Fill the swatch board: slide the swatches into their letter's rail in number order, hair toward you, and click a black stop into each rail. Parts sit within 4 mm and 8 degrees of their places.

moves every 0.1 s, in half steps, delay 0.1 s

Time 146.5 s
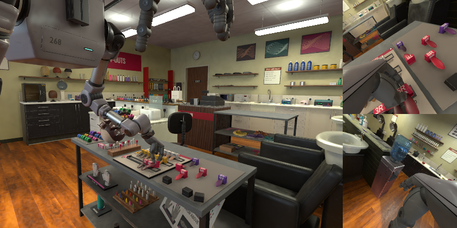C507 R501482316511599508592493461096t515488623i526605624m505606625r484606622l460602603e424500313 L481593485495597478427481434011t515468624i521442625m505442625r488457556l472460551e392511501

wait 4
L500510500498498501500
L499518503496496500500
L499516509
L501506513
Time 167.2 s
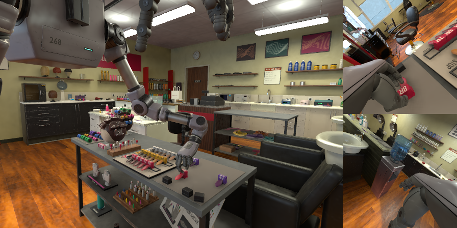C507 R501482316511599508592493461096t515488623i526605624m505606625r484606622l460602603e424500313 L516597469500600499572501569028t515475624i522433625m505432625r489460566l473462559e463519488

L500504500i500505500m500505500
L500502500t500497500i499505500m500505500
Lt500497500i499506500m500505500
Lt500497500i499506500m500505500
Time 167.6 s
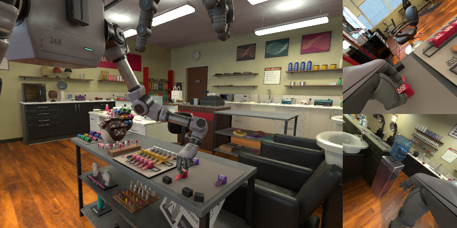C507 R501482316511599508592493461096t515488623i526605624m505606625r484606622l460602603e424500313 L516599468500600499573501569018t515472624i522439626m505438625r489460566l473462559e464519487

Lt500496500m500505500
L498498501t500499500i500502499m500501500
L493484505t501491498i500505498m500503498r500500499l500500499
L484470508498500501500t501483495i499508497m500506497r500500497l500500497
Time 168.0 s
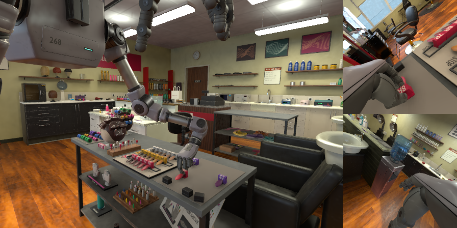C507 R501482316511599508592493461096t515488623i526605624m505606625r484606622l460602603e424500313 L516599468500600499573501569014t515471625i521442626m505442626r489460566l473462559e464519488

L463454521493500503500t502479493i499510496m500508495
L439446531487500505500i499511496m500508496r500500497
L417454541481502507500i499512496m500510496r500500497l500500498
L406468546478502509500l500500498
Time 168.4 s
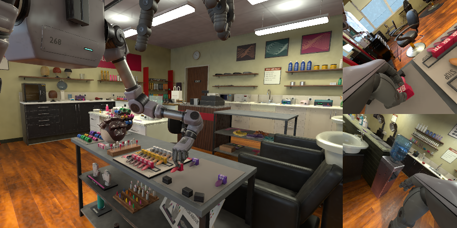C507 R501482316511599508592493461096t515488623i526605624m505606625r484606622l460602603e424500313 L509590472499600495573505569011t515469624i521443626m505442625r489460563l473462556e455517501

L402484547478502509500r500500497l500500498
L410500544480502510500t502480494r500499497l500499498
L425516534484500508500
L446526526487500505500t502480493r500499497l500499498
